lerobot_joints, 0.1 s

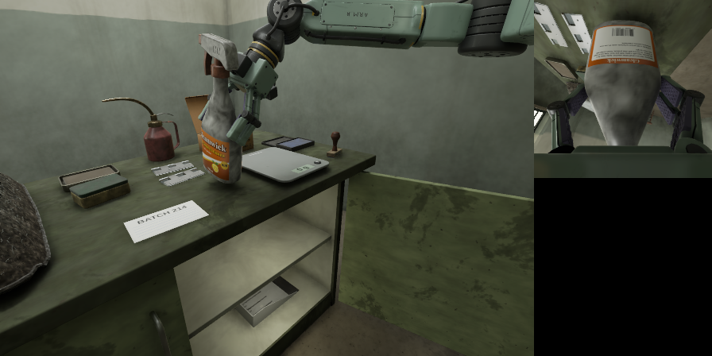R joints 6 85 -84 91 -71 64 119, 580 487 715, -31 55 -78, -67 -71 -23, 101. Torso joints 479. Camera 57 360 824, 92 6 -39, 5 -100 -4
{"j1.pos": 5.7, "j2.pos": 85.5, "j3.pos": -84.2, "j4.pos": 90.8, "j5.pos": -70.8, "j6.pos": 64.2, "j7.pos": 119.3, "grip.pos": 84, "t1.pos": 478.7}

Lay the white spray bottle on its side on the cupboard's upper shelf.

{"j1.pos": 8.2, "j2.pos": 85.6, "j3.pos": -83.0, "j4.pos": 93.8, "j5.pos": -71.8, "j6.pos": 64.8, "j7.pos": 111.8, "grip.pos": 76, "t1.pos": 479.1}
